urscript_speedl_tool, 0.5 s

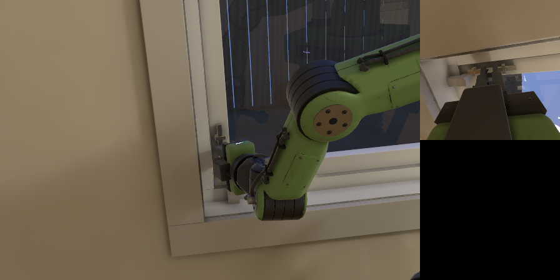R -10 442 1030, -34 13 93, -4 -99 12, 14. Camera 1168, -3 37 93, 100 8 0

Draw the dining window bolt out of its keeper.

speedl(in_tool([0.000, 0.020, -0.003, 0.00, 0.00, 0.00]), a=5)
rq_move(254)
